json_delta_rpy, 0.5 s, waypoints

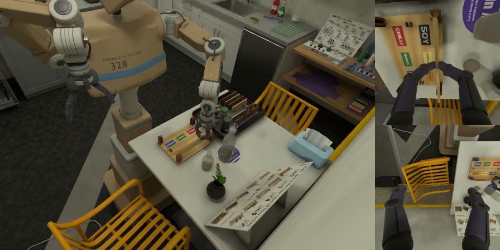R 337 -279 1406, 0 0 -100, 0 100 0, 126, tips 0 -74 146, 0 74 147. L 436 171 1052, -5 -3 -100, 100 5 -5, 0, tips 0 7 145, 0 -8 146. Base. Camera 971 -417 1947, -51 47 -72, 62 78 6

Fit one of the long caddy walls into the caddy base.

{"right": {"position": {"x": 0.1, "y": 0.0, "z": 0.0}, "index": {"index_x": 0.0, "index_y": -0.1, "index_z": 0.0}}, "left": {"position": {"x": 1.0, "y": -0.1, "z": -36.0}, "thumb": {"thumb_x": 0.0, "thumb_y": -24.2, "thumb_z": -14.8}, "index": {"index_x": 0.0, "index_y": 36.1, "index_z": -24.8}}, "base": {"forward": 0.1, "left": -0.2, "turn_left": 0.0}}
